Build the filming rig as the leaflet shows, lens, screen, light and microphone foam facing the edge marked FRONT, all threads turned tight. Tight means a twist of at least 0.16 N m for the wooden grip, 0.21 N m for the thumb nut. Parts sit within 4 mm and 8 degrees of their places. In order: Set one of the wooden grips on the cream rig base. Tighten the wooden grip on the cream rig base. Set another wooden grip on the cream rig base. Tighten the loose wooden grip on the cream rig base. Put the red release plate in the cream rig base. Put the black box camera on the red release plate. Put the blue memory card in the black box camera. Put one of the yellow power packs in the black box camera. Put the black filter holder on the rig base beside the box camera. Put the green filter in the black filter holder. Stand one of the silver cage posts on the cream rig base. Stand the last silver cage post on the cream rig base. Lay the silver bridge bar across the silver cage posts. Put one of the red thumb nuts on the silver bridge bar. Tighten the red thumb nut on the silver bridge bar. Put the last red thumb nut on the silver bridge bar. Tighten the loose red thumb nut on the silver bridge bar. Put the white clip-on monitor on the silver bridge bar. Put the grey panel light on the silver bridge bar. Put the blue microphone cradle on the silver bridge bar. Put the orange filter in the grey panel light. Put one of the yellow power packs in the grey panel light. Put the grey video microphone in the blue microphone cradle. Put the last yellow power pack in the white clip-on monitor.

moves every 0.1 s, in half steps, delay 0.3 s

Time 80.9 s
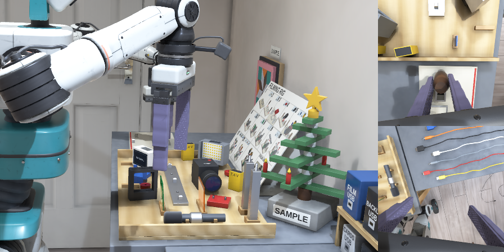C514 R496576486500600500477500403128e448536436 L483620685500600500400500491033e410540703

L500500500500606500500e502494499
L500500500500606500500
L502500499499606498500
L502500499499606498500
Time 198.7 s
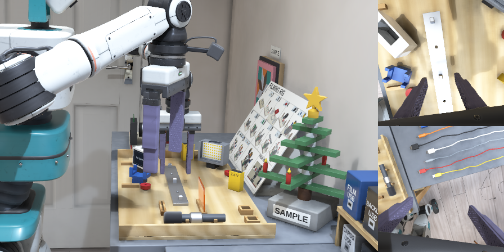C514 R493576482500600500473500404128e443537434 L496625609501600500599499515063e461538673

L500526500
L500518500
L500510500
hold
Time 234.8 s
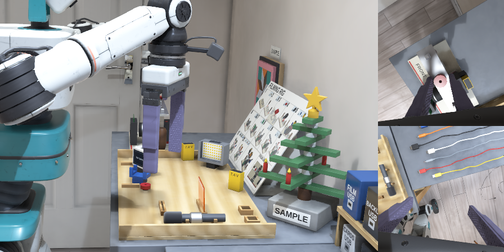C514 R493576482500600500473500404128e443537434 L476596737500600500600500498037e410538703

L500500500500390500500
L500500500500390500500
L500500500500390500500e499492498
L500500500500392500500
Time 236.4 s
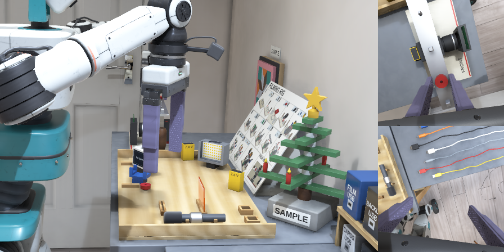C514 R493576482500600500473500404128e443537434 L476596737500600500402500482037e409537703

L500500500500392500500
L500502500500402500500e500494500
L500502500500416500480
L502498499500448500500
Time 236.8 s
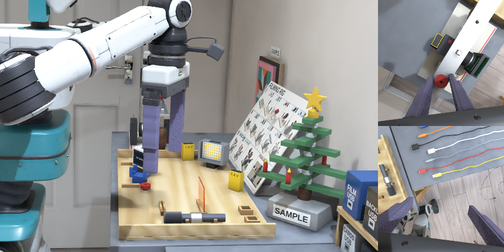C514 R493576482500600500473500404128e443537434 L476596737500600500448500415037e409538703

L498500501498480501500
hold
L500500500500500500500
hold
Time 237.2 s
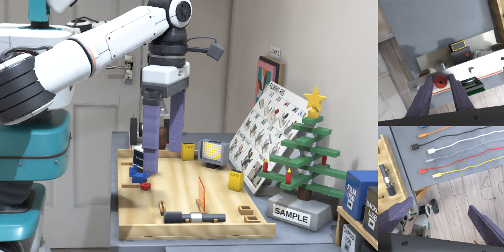C514 R493576482500600500473500404128e443537434 L476596737500600500496500400034e410537703

hold
hold
hold
L500500500500544500500
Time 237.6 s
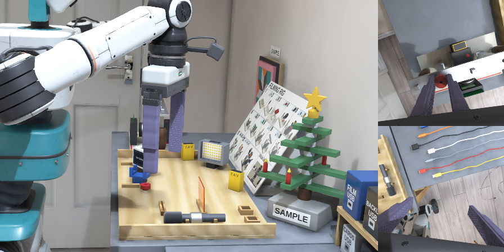C514 R493576482500600500473500404128e443537434 L476596737500600500497500400027e410537703

L500500500500588500500
L500500500500604500500
L500500500502606499500
L500500500502606499500
L500500500502606499500
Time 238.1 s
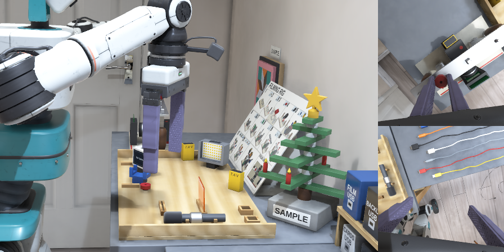C514 R493576482500600500473500404128e443537434 L476596737500600499447499415027e410537703

L500500500502606499500e498498501
L501500502500606497500
L501500502499606498500
L503502500502606499500
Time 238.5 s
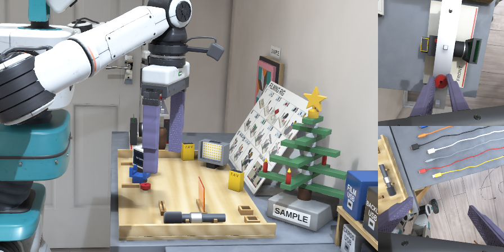C514 R493576482500600500473500404128e443537434 L476596737500600500402500480027e410538703

L502502499500606497500
L501502502499606498500e497498500
L503502500499606498500
L502502499499606498500
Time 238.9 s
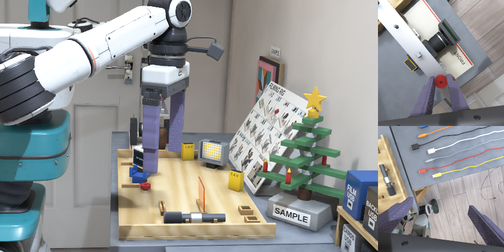C514 R493576482500600500473500404128e443537434 L476596737499600500418499557027e410538703

L502502499499606498500
L502502499499606498500
L502502499499606498500e500496500
L502502499499606498500
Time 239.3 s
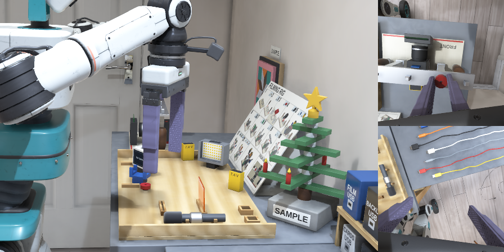C514 R493576482500600500473500404128e443537434 L476596737499600500484500599027e410538703

L502502499499606498500
L502502499499608498500
L500502500499606498500
L500502500500606500500
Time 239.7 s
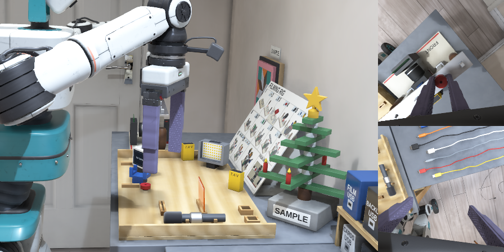C514 R493576482500600500473500404128e443537434 L476596737500600500560500580027e410538703

L500502500500606500500
L502502499500606500500e503494500
L500502500499606498500
L500502500499604498500
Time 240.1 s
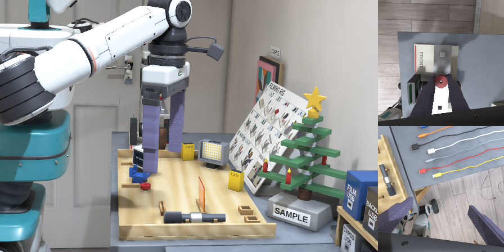C514 R493576482500600500473500404128e443537434 L476596737500600500599500511027e410539703

L502502499499588498500
L502502499500568500510
L502502499500538500500
L502502499499512498500
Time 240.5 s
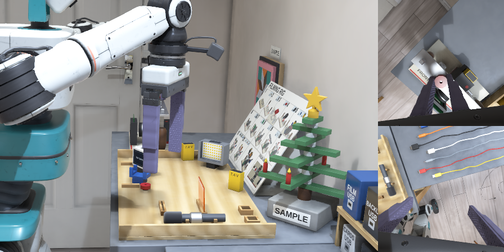C514 R493576482500600500473500404128e443537434 L476596737500600500580500441027e410538703

hold
hold
hold
L498500501500498500500
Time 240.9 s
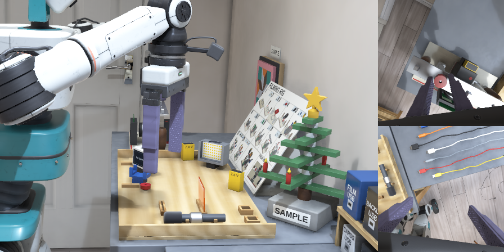C514 R493576482500600500473500404128e443537434 L476597736500600500569500428037e410538703

L500500500500484500500
L500500500500466500500
L500500500500436500500
L500500500500410500500
L500500500500400500500e500494500
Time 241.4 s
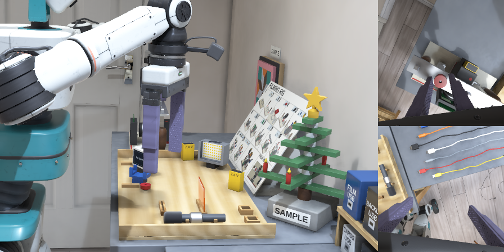C514 R493576482500600500473500404128e443537434 L476597736500600499575500434037e410538703

L500498500500398500500
L500498500500396500500
L500500500500396500500
L500502500500396500500
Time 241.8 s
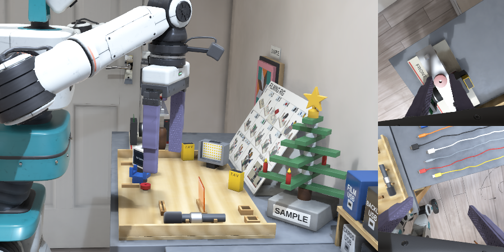C514 R493576482500600500473500404128e443537434 L476597737500600500599500485037e409538703

L500500500500398500500
L500500500500398500500
L500500500500396500500e503494500
L500500500500396500500
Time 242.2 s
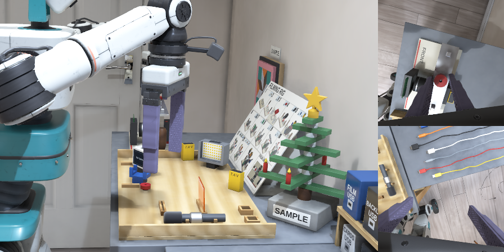C514 R493576482500600500473500404128e443537434 L476597736500600500574500567037e409538703

L500498500500398500500
L498502501500398500500
L500500500500398500500
L500500500500396500500
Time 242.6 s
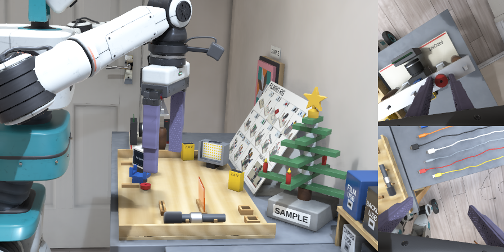C514 R493576482500600500473500404128e443537434 L476596736500600500505500600037e410538703

L500500500500396500500
L500500500500398500500e500496500
L500500500500398500500
L502500499500398500500
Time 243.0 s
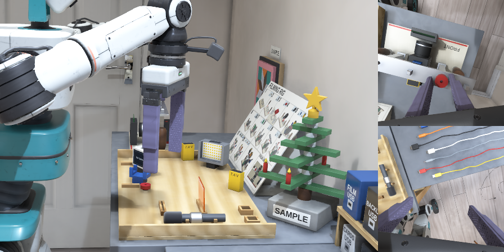C514 R493576482500600500473500404128e443537434 L476596737500600500433500574037e410538703

L500500500500396500500
L500500500500396500500
L500500500500400500500e503494500
L500500500500414500500
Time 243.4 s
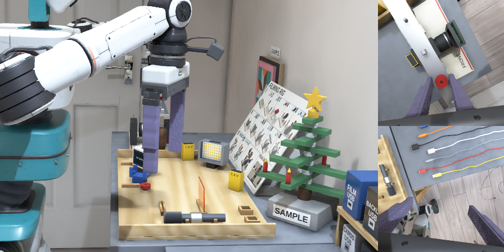C514 R493576482500600500473500404128e443537434 L476596736500600500400500505037e409538703

L500498500500434500480
L498500501500462500500
L500500500500486500500
L500500500500496500500
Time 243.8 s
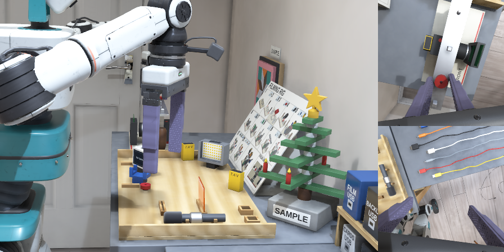C514 R493576482500600500473500404128e443537434 L476596736500600500420500440037e409538703

hold
hold
hold
hold
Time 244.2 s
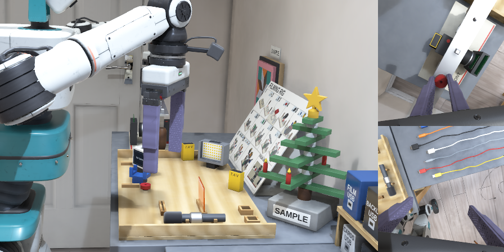C514 R493576482500600500473500404128e443537434 L476596737500600500428500431027e409538703

L500500500500544500500
L500500500500586500500
L500500500500600500500
L502500499500600500500
L502500499500600500500e502494499
L500500500500602500500
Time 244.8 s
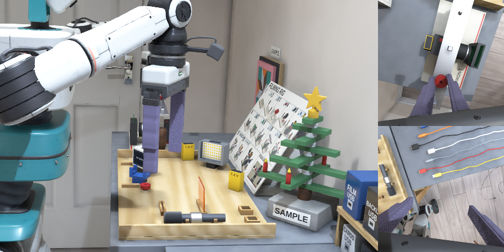C514 R493576482500600500473500404128e443537434 L476596737500600500406500466027e409538703

L500502500499602498500
L500502500499602498500
L502502499499600498500
L502502499499600498500
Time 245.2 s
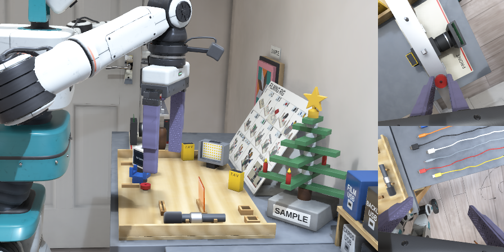C514 R493576482500600500473500404128e443537434 L476596737500600500409500541027e410538703

L502502499499602498500
L502502499499602498500
L502502499499602498500e497496500
L502502499499602498500
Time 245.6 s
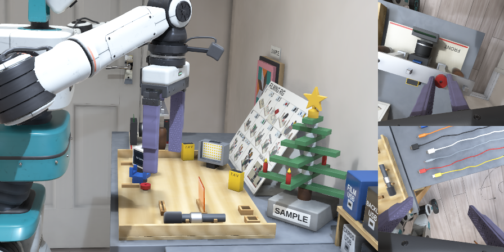C514 R493576482500600500473500404128e443537434 L476596737499600500462500593027e410538703

L502502499499600498500
L502502499499598498500
L502502499499584498500
L502502499499570498500
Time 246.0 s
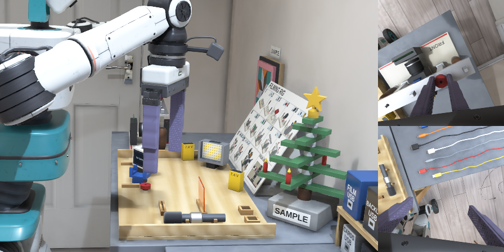C514 R493576482500600500473500404128e443537434 L476596737500600500529500596027e410538703

L502502499499564498500
L502502499500562500500
L503502498500562500500
L502502496499562498500e497492500
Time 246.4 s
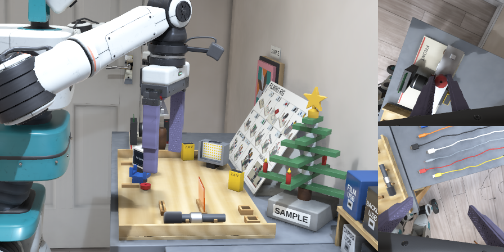C514 R493576482500600500473500404128e443537434 L476596737500600500584500555027e410538703

L500502497499562498500
L500502497499562498500
L500502497500554500500
L502502499500542500500
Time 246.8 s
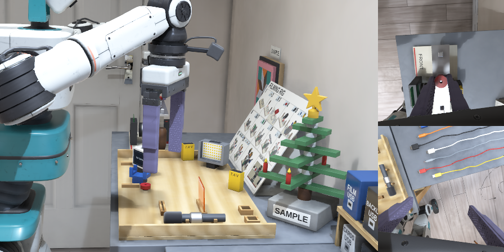C514 R493576482500600500473500404128e443537434 L476596737500600500599500512027e410537703

L501500502500524500500
hold
hold
L501500502500504500500
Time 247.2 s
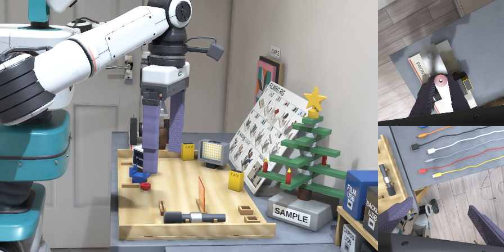C514 R493576482500600500473500404128e443537434 L476597736500600500598500478029e410538703

L501500502500522500500
L500500500502536499500
L502500499500526497500
hold
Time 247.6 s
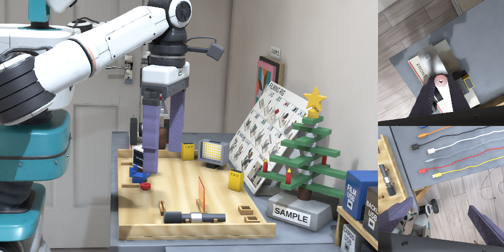C514 R493576482500600500473500404128e443537434 L476597737499600499596500474029e410538703

hold
L502500499500520500500
L502500499500536500500
L500500500500526500500
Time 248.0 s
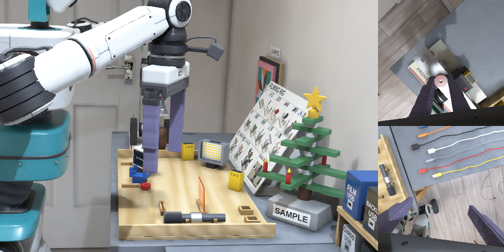C514 R493576482500600500473500404128e443537434 L476597737500600500591500459029e409538703

hold
hold
hold
L500500500500518500500
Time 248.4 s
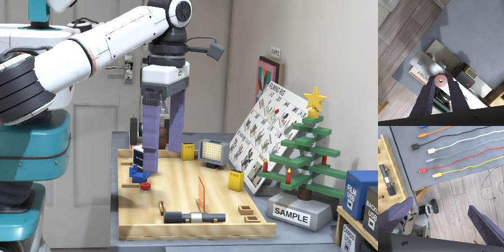C514 R493576482500600500473500404128e443537434 L476597737500600500583500444028e409538703

L500500500500536500500
L502500499500526500500
L502500499
hold
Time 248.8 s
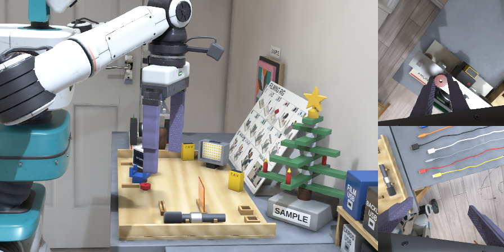C514 R493576482500600500473500404128e443537434 L476597737500600500577500437027e409538703

hold
L503500500500504500516
hold
hold
hold
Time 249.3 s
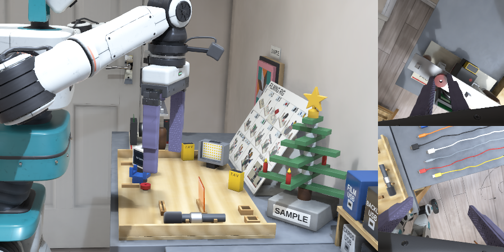C514 R493576482500600500473500404128e443537434 L476597737500600500573500432027e410538703

hold
hold
hold
L499478498
L499458493500498500508
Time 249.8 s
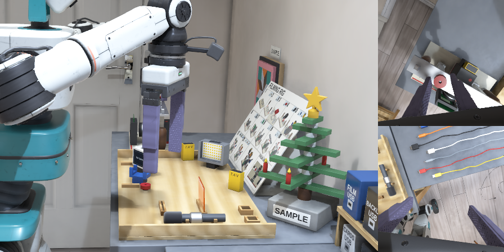C514 R493576482500600500473500404128e443537434 L476596737500600500572500431043e410538703

L506454472500488500500
L513462446500478500500
L518474417500468500500
L521486394500460500500
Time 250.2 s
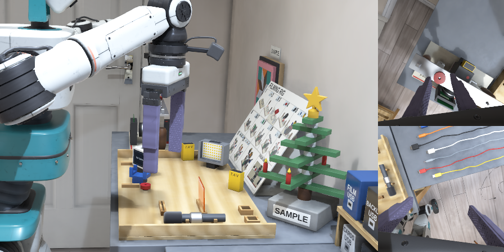C514 R493576482500600500473500404128e443537434 L477590734500600500575500433043e410537703

L519496385498456501500e497496500
L519502383497456500500e502492499
L517502382497456500500e510488497
L513502380497456500500
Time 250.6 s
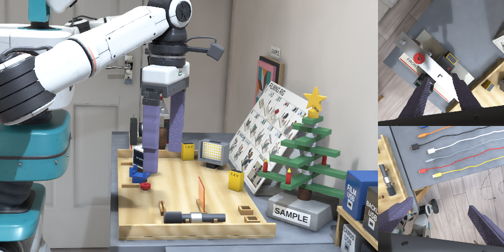C514 R493576482500600500473500404128e443537434 L481586713500600501590500457051e408536703

L510506380497458500500
L507510380497458500500
L504516382497458500500
L502524384497460500500
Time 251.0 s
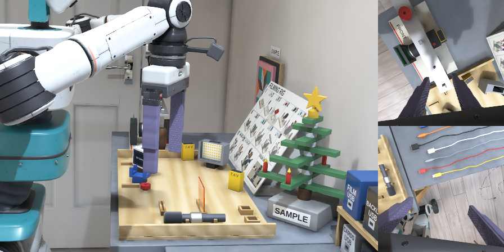C514 R493576482500600500473500404128e443537434 L484586687501600501599500489051e411534702

L499532383497460500500e542478485
L498536384497460500500
L496536386497462500500
L494538385496462501500
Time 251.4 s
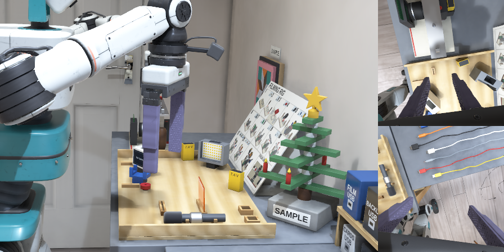C514 R493576482500600500473500404128e443537434 L484591662501600501598499520051e419530699

L491538385497462500500
L489538386497464500500e572482456
L488538387497464500500e574482449
L486540386497464500500e580488440
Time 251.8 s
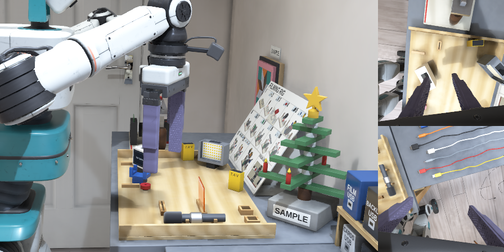C514 R493576482500600500473500404128e443537434 L482599637500600501588499547051e433527693

L485542387497464500500e579494432
L484548393497466500500e576502425
L486560412497472500500e565514431
L489570435498480501500
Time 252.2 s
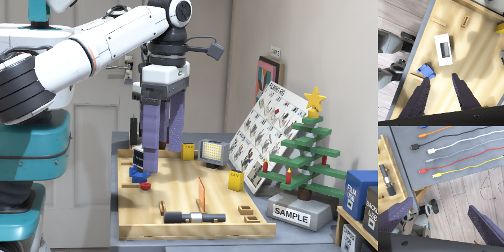C514 R493576482500600500473500404128e443537434 L479608612500600501572499570051e451524680

L494566464497490500500
L499554486
L500534497
L500516500
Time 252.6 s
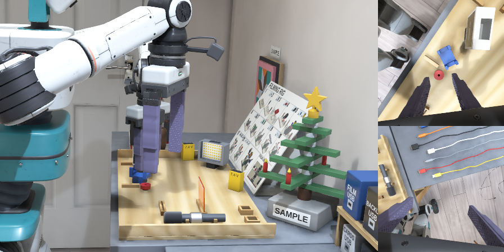C514 R493576482500600500473500404128e443537434 L477621598500600501560499580051e463528667

L500506500500500500500
L500504500
L500502500
hold
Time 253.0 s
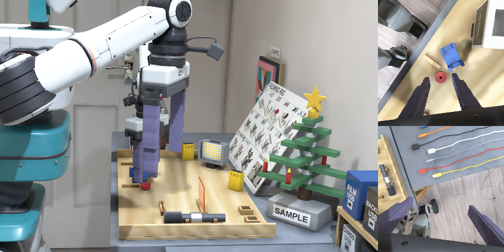C514 R493576482500600500473500404128e443537434 L477626598500600500560500580051e464531667

hold
L500514500
L500526500
L499528498
L499522498
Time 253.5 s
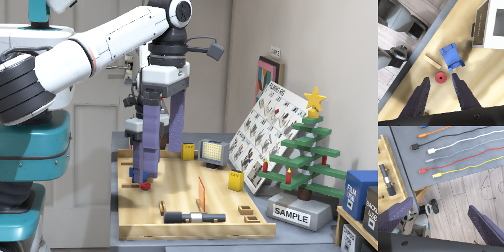C514 R493576482500600500473500404128e443537434 L477627598500600500560500580051e464532666

L500512500
hold
hold
L500500500500500500463
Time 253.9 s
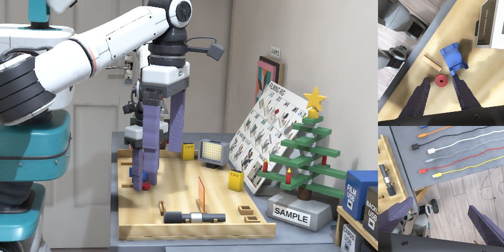C514 R493576482500600500473500404128e443537434 L477632598500600500560500580051e465535665

hold
hold
hold
hold
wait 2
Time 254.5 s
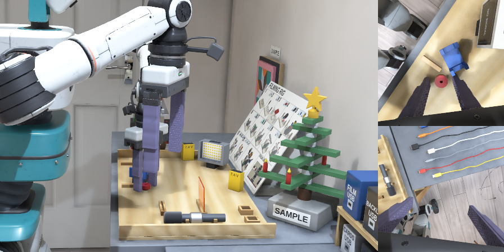C514 R493576482500600500473500404128e443537434 L477633598500600500560500580037e465535665

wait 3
L500474500
L501446502500498500500
L502422509500494500500e478452515
L504412518500488500500e470448524
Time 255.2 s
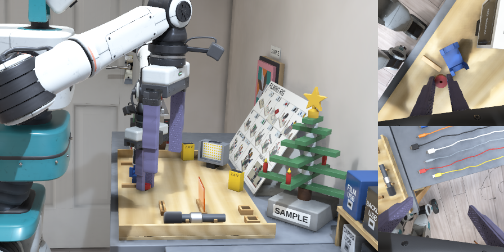C514 R493576482500600500473500404128e443537434 L476632598500600500560500580027e465535665

L509420541498468501500e457458536
L511436565500448503500
L512450577501438502500
L514462578501436502500
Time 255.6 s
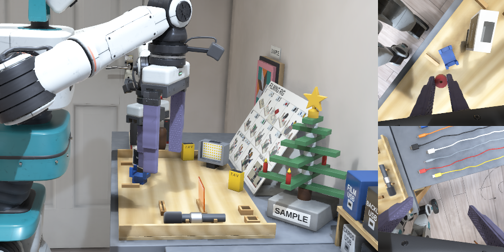C514 R493576482500600500473500404128e443537434 L478613602501600500549500587027e458524672

L514470578501436502500
L511472578503438500500
L511472578503438500500
L510472577500436500500
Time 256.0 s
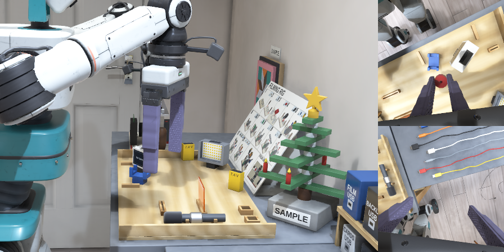C514 R493576482500600500473500404128e443537434 L481603619500600499503501600027e444522684

L507472576500436500500e445496528
L507472576501438502500e452498523
L507472576503438500500e456506522
L504474576503436500500e459508519
